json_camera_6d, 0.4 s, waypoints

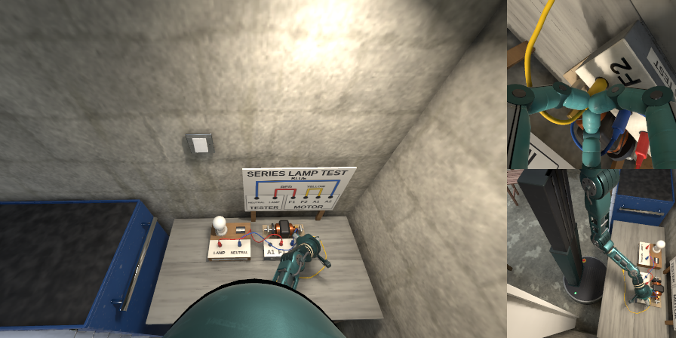R 227 328 884, 13 17 98, -93 37 6, 2, tips 0 -11 136, 5 3 134, -10 6 136. Base. Camera 954, 0 -67 -74
{"arm": {"position": [0.227, 0.328, 0.884], "rotation": [0.354, 0.911, -0.210, -0.926, 0.373, 0.056], "gripper": 0.002, "thumb": [0.000, -0.011, 0.136], "index": [0.005, 0.003, 0.134], "middle": [-0.010, 0.006, 0.136]}, "base": [0.000, 0.000, 0.000]}

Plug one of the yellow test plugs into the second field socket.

{"arm": {"position": [0.227, 0.328, 0.882], "rotation": [0.355, 0.911, -0.211, -0.926, 0.373, 0.056], "gripper": 0.030, "thumb": [0.000, -0.022, 0.136], "index": [0.019, 0.011, 0.136], "middle": [-0.022, 0.013, 0.136]}, "base": [0.000, 0.000, 0.000]}
